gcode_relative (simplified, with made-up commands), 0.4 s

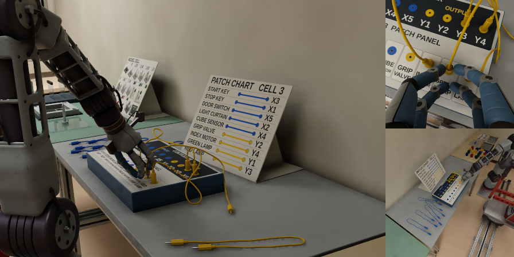R 636 256 87, 45 16 -88, 34 -94 1, 12, tips 18 -14 147, 18 14 146, -18 7 146, -18 -9 146. Base. Camera 203 -1000 510, 42 88 -23, 90 -44 -6

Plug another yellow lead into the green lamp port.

G91 G1 X0.3 Y-0.6 Z6.1 A-0.3 B0.8 C0.0 S14.5
M100 (thumb) 0.0 0.0 0.1
M100 (index) 0.0 2.7 0.3
M100 (middle) 0.0 7.2 0.0
M100 (ring) 0.0 -3.9 0.0
